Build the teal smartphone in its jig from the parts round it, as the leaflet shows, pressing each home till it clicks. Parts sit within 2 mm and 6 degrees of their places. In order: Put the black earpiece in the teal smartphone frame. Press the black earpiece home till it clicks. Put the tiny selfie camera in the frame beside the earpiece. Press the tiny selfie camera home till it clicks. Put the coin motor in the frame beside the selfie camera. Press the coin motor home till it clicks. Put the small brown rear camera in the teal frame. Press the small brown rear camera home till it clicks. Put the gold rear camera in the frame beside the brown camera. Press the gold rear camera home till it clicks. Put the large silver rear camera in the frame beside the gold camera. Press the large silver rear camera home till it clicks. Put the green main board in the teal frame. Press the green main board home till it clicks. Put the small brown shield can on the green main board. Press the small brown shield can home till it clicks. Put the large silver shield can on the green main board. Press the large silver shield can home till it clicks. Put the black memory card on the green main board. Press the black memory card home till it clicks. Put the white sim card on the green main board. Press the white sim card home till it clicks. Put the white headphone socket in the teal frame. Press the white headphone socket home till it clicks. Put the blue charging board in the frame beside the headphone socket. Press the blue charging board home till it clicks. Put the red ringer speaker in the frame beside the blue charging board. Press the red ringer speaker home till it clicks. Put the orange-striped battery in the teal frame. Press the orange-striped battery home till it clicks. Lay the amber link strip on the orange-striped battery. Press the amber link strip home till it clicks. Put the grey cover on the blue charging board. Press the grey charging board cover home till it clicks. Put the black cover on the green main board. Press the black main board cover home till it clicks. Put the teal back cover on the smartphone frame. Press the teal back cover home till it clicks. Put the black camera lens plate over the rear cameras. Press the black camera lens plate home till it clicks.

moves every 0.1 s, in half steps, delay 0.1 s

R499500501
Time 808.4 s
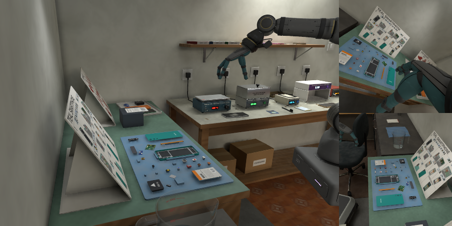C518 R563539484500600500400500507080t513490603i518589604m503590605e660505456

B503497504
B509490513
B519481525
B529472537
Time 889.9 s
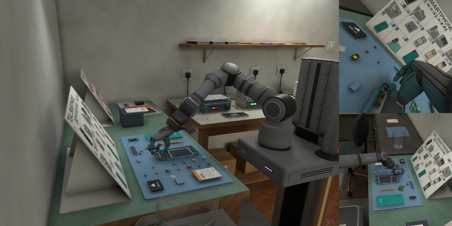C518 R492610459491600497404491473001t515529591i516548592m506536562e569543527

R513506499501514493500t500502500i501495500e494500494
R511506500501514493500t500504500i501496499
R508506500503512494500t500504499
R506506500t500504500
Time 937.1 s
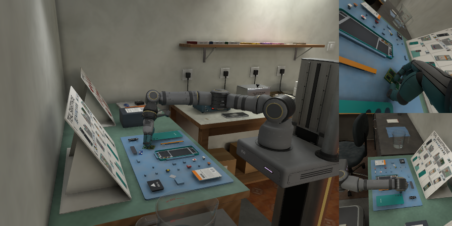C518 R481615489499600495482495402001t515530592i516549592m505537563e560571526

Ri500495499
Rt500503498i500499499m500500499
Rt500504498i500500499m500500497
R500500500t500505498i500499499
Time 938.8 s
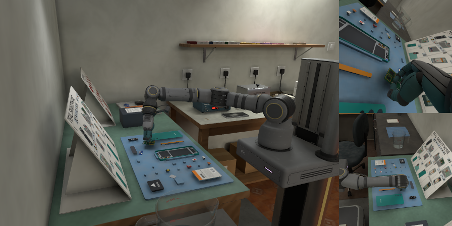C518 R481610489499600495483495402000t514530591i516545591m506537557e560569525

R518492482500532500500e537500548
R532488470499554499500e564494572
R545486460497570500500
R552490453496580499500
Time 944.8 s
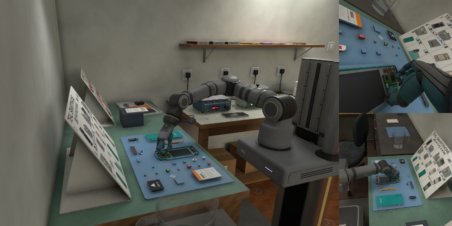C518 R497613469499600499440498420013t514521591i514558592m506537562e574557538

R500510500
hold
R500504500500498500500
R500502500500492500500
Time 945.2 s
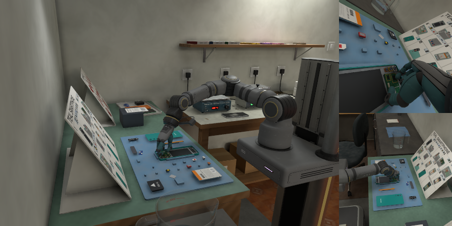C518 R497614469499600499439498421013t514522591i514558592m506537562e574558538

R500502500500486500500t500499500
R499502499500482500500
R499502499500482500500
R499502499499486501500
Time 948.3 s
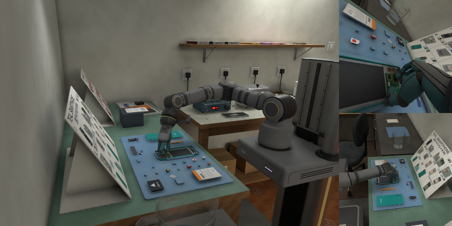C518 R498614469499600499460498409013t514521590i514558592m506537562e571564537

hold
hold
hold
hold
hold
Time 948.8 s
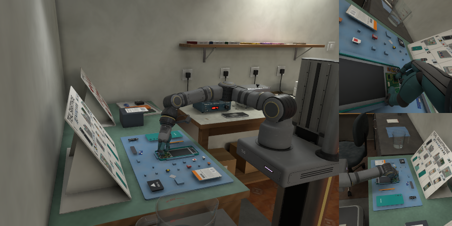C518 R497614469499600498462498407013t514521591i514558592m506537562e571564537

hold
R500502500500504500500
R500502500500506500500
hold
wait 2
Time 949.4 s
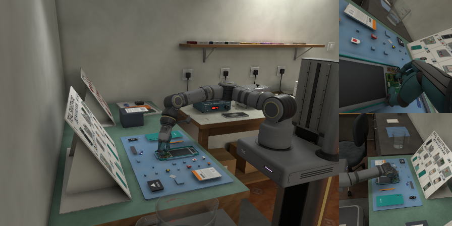C518 R498614469499600498460498408013t514521591i514558592m506537562e572564537

Rt500498501
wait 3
Rt501499501
R497502500500502500500e501506501
R497502500500504500500e503506503
hold
R500502500
R500502500499502499500
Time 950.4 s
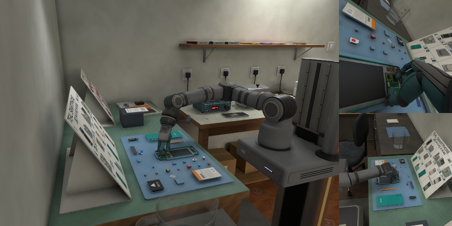C518 R497614469499600499459498409014t514521591i514558592m506537562e572564537

Rt500499500
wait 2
R500506500
R500510500
R500514500
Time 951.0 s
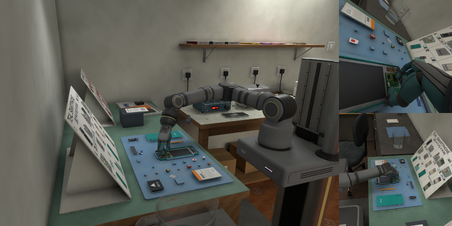C518 R497614469499600498458498409014t514521590i514558592m506537562e572564537

R500518500
R500522500500500500500
R500524500t501499501
hold
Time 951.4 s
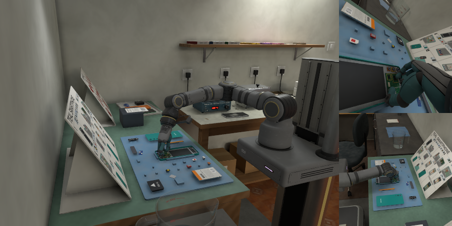C518 R498614469499600499458498409014t514521590i514558591m506537562e571564537

Ri500499501
R499524501t501499502
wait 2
R499510501t502499502
R499498501
R500490500
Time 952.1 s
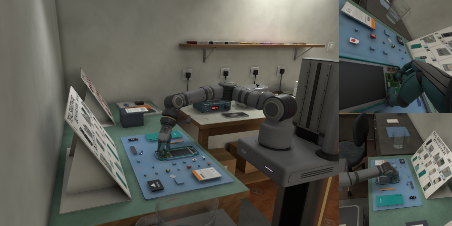C518 R497614469499600499458499409014t514521590i514558591m506537562e571564537

R499484501
R496480501
R490482504t499501500
R490488504t499501499i500501500
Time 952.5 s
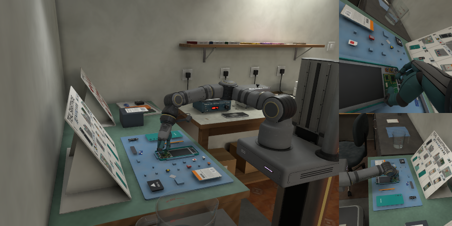C518 R497612469499600498458498409014t515520592i514557592m506537562e572563537

hold
hold
R499498499
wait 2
R504506496500512500500
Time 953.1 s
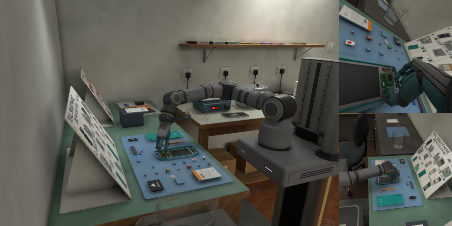C518 R496611470499600498458498409014t515521591i514558592m506537562e571563537

R508510494500520500500
R510514496500520500500e511492508
R507514499
R501514499
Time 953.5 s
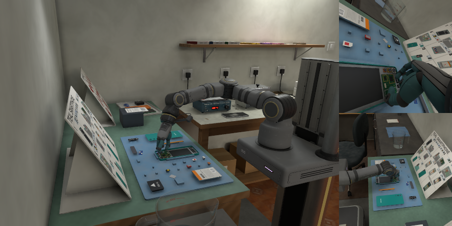C518 R497612469499600498451498413014t515521591i514558592m506537562e573561538

R500512500
hold
R500504500
hold
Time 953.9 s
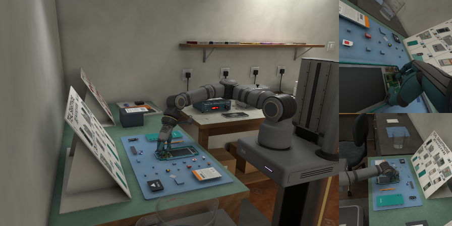C518 R497614469499600498449498414013t515521591i514558592m506537562e573562538

hold
R499506499
R499510499t499500500i500500499
R500514500
R500518500
R500522500i500499500
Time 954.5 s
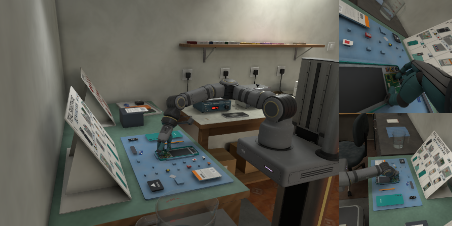C518 R497614469499600498449498414013t514522590i514558591m506537562e573562538

R497524500t500499501
Rt500499502
Ri500499501
Rt500498502
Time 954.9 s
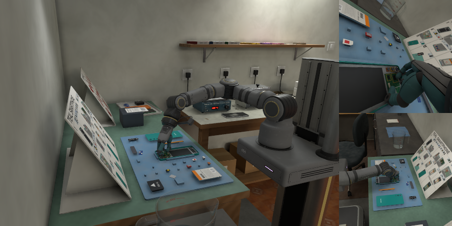C518 R497615469498600499449498414013t514522589i514558590m506537562e572561538

hold
Ri500501502
R500522503t499498503
R500508503t498496503i499504502
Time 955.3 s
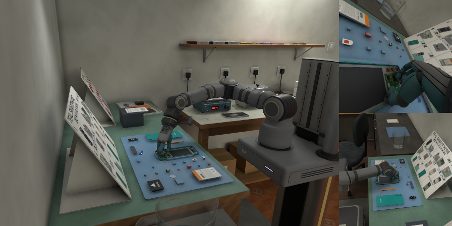C518 R497615469499600499449499414012t515522589i514557591m506537562e572561537

R500484500500500500500t498495503
R499472499t498494503i499505502
R499472499
Rt500499500i500500499
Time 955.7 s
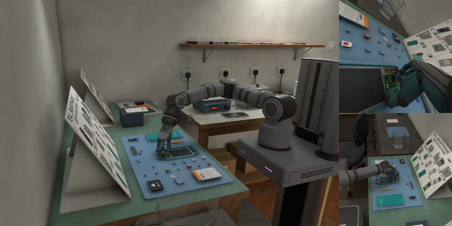C518 R497613469499600500449499414018t513517592i514561593m506537562e573560538

Rt500502499
Rt501502498
Rt501502499
R503496497500498500500t501503499i501497500
R521484487500488500500t501504500i501495500
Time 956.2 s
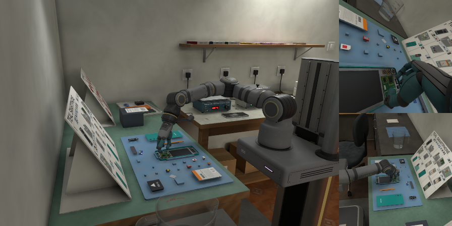C518 R497611469499600499449499414017t514519591i514560592m506537562e573559538

R547470476500472500500e507506507
R578468459500454500500t500503500i500496500
R605478446499438499500i500498500
R619490438499428499500t500502500
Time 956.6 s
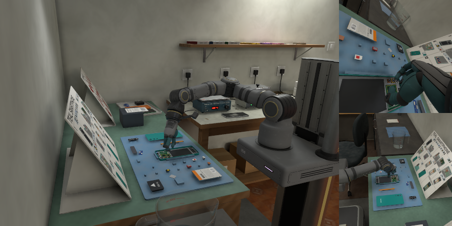C518 R505607464498600499463498407010t514523591i515555592m506537562e574560538

R626498433499424499500t500503498i501495498m500500499
R629504433499422499500t500501500i499500500m499500500e487530493
R626512433499426499500t500503499i500497499e482534490
R602516446497438497500t500499501i499502501m500500501e482532490
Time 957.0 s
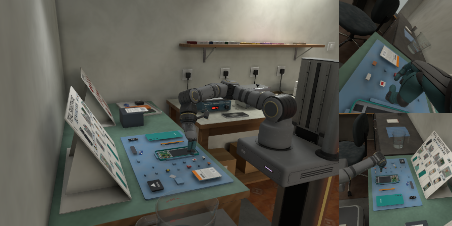C518 R525607454499600498503498400007t514525590i515552591m505536562e574563539

R572516462499456499500
R541514479500474497500
Ri500501500
hold
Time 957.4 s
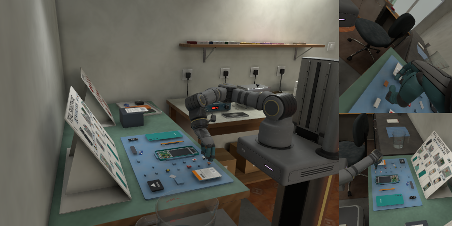C518 R537609448500600497527497404008t514525591i515554592m505536562e571566537

hold
hold
R503508503500504500500e507512504
R507514504
R507520504500506500500
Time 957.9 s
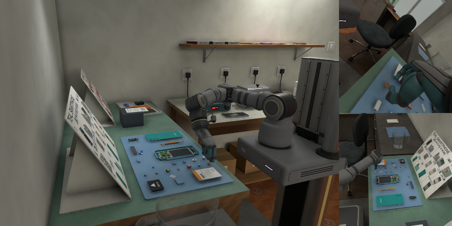C518 R537609448501600497528497404008t514524591i515554592m505536562e571567537

R504518501
R500516500
R500512500
hold
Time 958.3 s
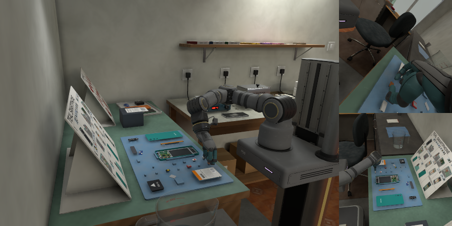C518 R538613448501600497525497403008t514524591i515554592m505536562e572569538

R500504500
hold
hold
hold
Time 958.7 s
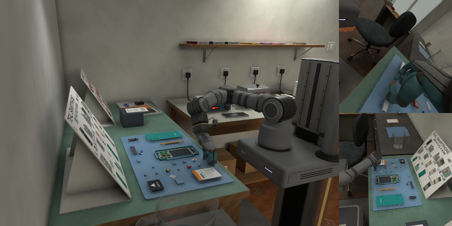C518 R538614448501600497525497403008t514524591i515554592m505536562e572569538

Rt500503500i500497500
Rt500505500i500495500
hold
Ri500495500
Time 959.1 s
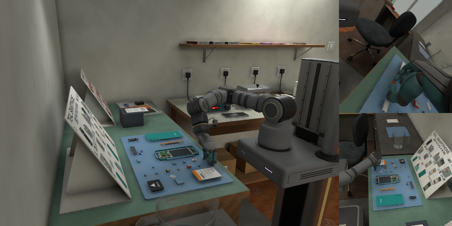C518 R538614448501600497525497403004t514527591i515551592m505536562e572569538

Ri500495500
Rt500498499i500498499
Rt501500498i501497498m500500497
R499498501500498500500
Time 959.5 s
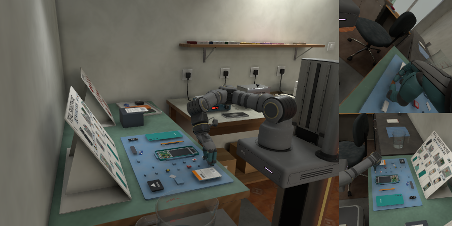C518 R538613448501600497525497403003t514527591i515549592m505536562e572569538

R500492500t500504499i500497499
R500486500i500497499m500500497
R497482500
R482480507m500500497
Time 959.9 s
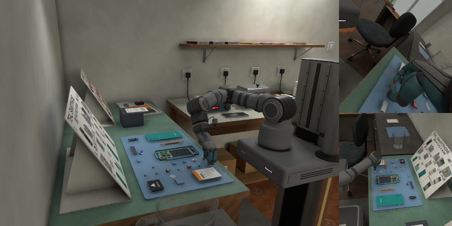C518 R538612448501600497526497404002t515527590i515548592m505537559e572569538

R463480517
R438482528
R418486537
R405492541501498501500
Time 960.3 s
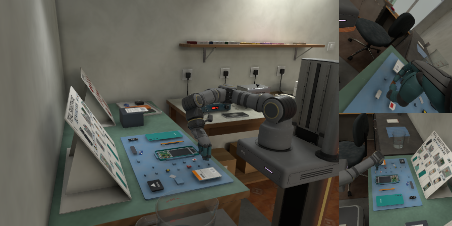C518 R532609451501600497526497404002t515528591i515548592m506537556e571568537

R402496544
R401498545504498501500e467504468
R401502545e463508463
R405510544
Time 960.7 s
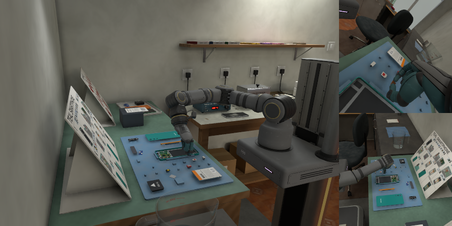C518 R516608458501600498527498404002t515528591i515548592m506537556e567568533

R415520540
R432526531503500503500
R453522521
R473514513
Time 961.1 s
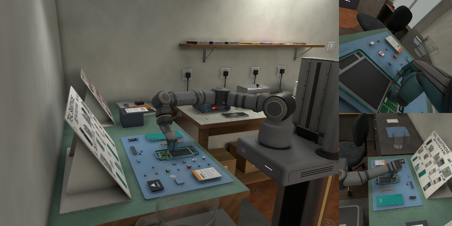C518 R503611464501600499528499404002t515528591i515548592m506537556e561569527

R487508507501500501500
hold
hold
hold
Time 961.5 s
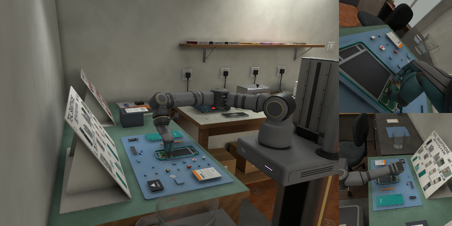C518 R501613465500600500528500404002t515528591i515548592m506537556e560570525

hold
R500502500
hold
R499504501501498499500
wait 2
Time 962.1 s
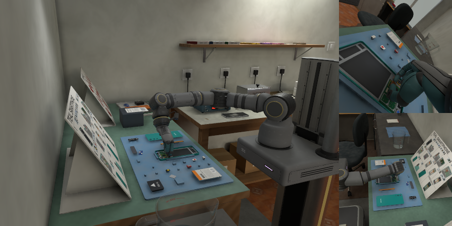C518 R501613465500600500528500404002t515528591i515548592m506537556e560570525

R500500500500500500500
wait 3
Rt500502499i500498499
Rt500499500i500499500
Ri500501500
Rt500498500i500502500
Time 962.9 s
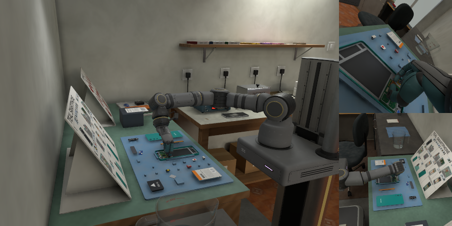C518 R501613465500600500528500404002t515527591i515548592m506537556e560570525

Rt500497500i500503500
Rt500499500i499504500m500500503
Rm500500504
Rm500500505
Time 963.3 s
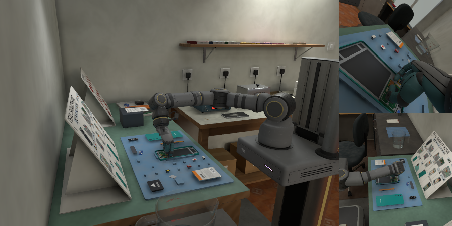C518 R501613465500600500528500404006t515525591i515552592m506536558e560570525

R499496499
R499488499
R496482504503498500500
R489484514506494503500
